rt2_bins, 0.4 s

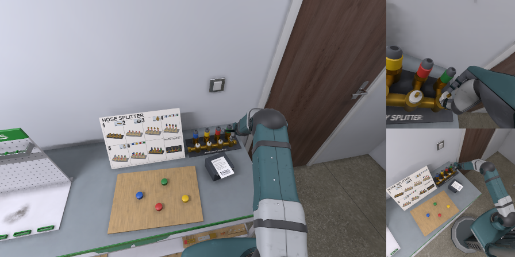R 749 -73 87, 5 11 -99, 96 -29 2, 9, tips 15 30 124, 16 63 125, 7 45 63. Base. Camera 20 172 928, 69 -1 -73, -2 -100 0

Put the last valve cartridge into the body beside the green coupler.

0 128 128 122 128 128 128 255 129 128 128 128 128 128 128 128 128 128 128 128
